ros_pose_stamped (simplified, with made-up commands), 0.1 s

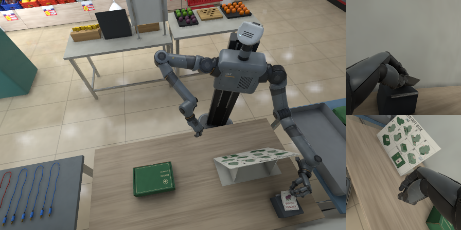R 421 -200 928, 0 0 -100, 58 82 0, 5, tips 17 36 124, 24 57 124, 6 58 125, -14 58 121. L 683 389 906, 60 -72 -34, -74 -34 -58, 0, tips 17 -40 123, 24 -52 125, 6 -53 124, -13 -41 59. Base. Camera 985 -204 1975, -53 -15 -83, -23 97 -4
right_pose: {position: {x: 0.4214, y: -0.1997, z: 0.9281}, orientation: {x: 0.302, y: 0.953, z: 0.001, w: 0.002}}
right_gripper: {position: 0.0053}
right_thumb: {thumb_x: 0.0171, thumb_y: 0.0358, thumb_z: 0.1239}
right_index: {index_x: 0.0244, index_y: 0.0573, index_z: 0.1243}
right_middle: {middle_x: 0.0056, middle_y: 0.0578, middle_z: 0.1245}
right_ring: {ring_x: -0.0136, ring_y: 0.0582, ring_z: 0.1212}
left_pose: {position: {x: 0.6828, y: 0.3891, z: 0.9065}, orientation: {x: 0.588, y: -0.571, z: 0.570, w: 0.059}}
left_gripper: {position: 0.0000}
left_thumb: {thumb_x: 0.0169, thumb_y: -0.0399, thumb_z: 0.1230}
left_index: {index_x: 0.0239, index_y: -0.0517, index_z: 0.1250}
left_middle: {middle_x: 0.0056, middle_y: -0.0530, middle_z: 0.1238}
left_ring: {ring_x: -0.0133, ring_y: -0.0406, ring_z: 0.0592}
base: {forward: 0.0000, left: 0.0000, turn_left: 0.000}

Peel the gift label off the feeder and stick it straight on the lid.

right_pose: {position: {x: 0.4214, y: -0.1996, z: 0.9281}, orientation: {x: 0.302, y: 0.953, z: 0.001, w: 0.002}}
right_gripper: {position: 0.0050}
right_thumb: {thumb_x: 0.0171, thumb_y: 0.0352, thumb_z: 0.1235}
right_index: {index_x: 0.0244, index_y: 0.0575, index_z: 0.1243}
right_middle: {middle_x: 0.0056, middle_y: 0.0579, middle_z: 0.1246}
right_ring: {ring_x: -0.0140, ring_y: 0.0581, ring_z: 0.1213}
left_pose: {position: {x: 0.6938, y: 0.3968, z: 0.9324}, orientation: {x: 0.581, y: -0.575, z: 0.574, w: 0.049}}
left_thumb: {thumb_x: 0.0186, thumb_y: -0.0502, thumb_z: 0.1193}
left_index: {index_x: 0.0229, index_y: -0.0450, index_z: 0.1220}
left_middle: {middle_x: 0.0056, middle_y: -0.0491, middle_z: 0.1219}
left_ring: {ring_x: -0.0133, ring_y: -0.0416, ring_z: 0.0572}
